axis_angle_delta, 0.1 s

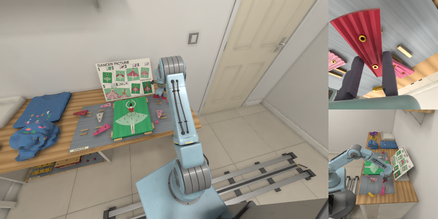R 633 -186 75, -1 0 -100, 62 -79 0, 32. Base. Camera 9 146 665, 59 -33 -73, -49 -87 0

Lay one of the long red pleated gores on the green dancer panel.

position: -3.2 4.3 0.0; rotation: 0.01 0.03 1.00 8.7; gripper: 3.0
base: 0.0 0.0 0.0
